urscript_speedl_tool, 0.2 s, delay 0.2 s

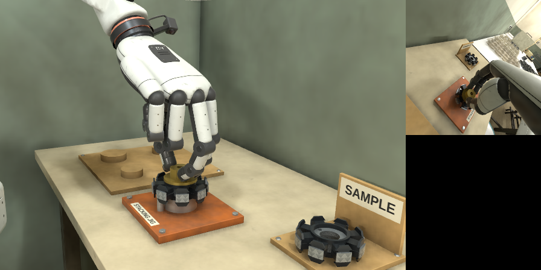R -30 207 611, 1 100 0, 73 0 -68, 23, tips 21 44 176, 33 88 178, 9 88 177, -14 57 88, -30 56 79. Camera 290, 1 26 97, 100 -2 0

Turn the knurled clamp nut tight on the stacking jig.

speedl(in_tool([0.001, 0.002, 0.000, 0.01, -0.01, 1.91]), a=5)
rq_move(240)
set_thumb([-0.002, -0.011, 0.001])
set_index([0.004, 0.009, 0.001])
set_middle([0.000, 0.000, 0.000])
set_ring([-0.001, 0.000, -0.012])
set_little([0.000, 0.000, -0.005])
